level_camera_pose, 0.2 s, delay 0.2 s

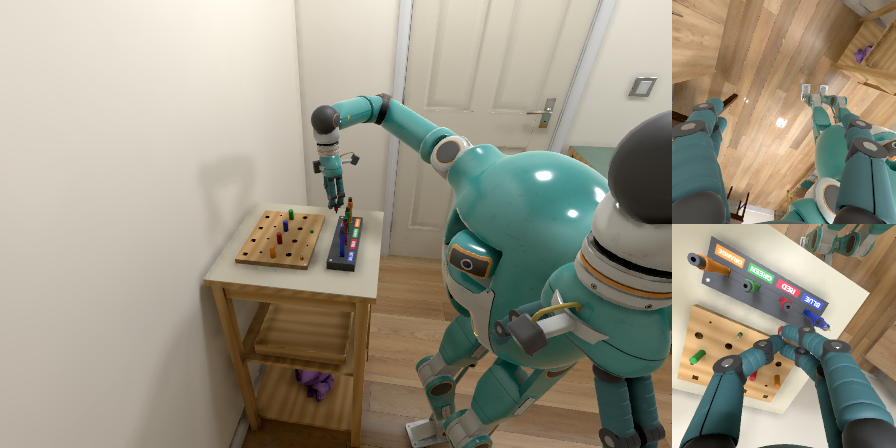R -10 502 863, 8 99 -6, 35 -9 -93, 0, tips 0 -9 145, 12 6 147, -12 2 146. L 203 322 187, 0 100 0, -26 0 97, 126, tips 0 75 145, 12 -74 147, -12 -74 147. Base. Camera 1525, 0 55 83, 100 1 0
R497626466508599494535491407000t500500500i500500500m500500500 L551581297500600500474500597126t500500500i500500500m500500500 B500500500

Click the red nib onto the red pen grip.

R503627465509599494535491407000t500502499i500497499m500499500 L551580297
